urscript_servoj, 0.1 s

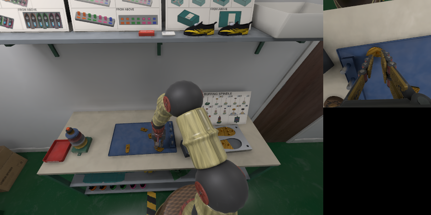R joints -5 16 38 102 0 25 25, 508 45 66, 0 0 -100, 34 94 0, 21. Torso joints 257. Base. Camera 55 168 950, 67 -21 -71, -30 -95 0
servoj([-0.0932, 0.2728, 0.6592, 1.7754, -0.0017, 0.4330, 0.4380])
rq_move(215)
set_torso([0.257])
set_base([0.000, 0.000, 0.0000])

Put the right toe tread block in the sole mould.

servoj([-0.0937, 0.3016, 0.6734, 1.7606, -0.0020, 0.4059, 0.4387])
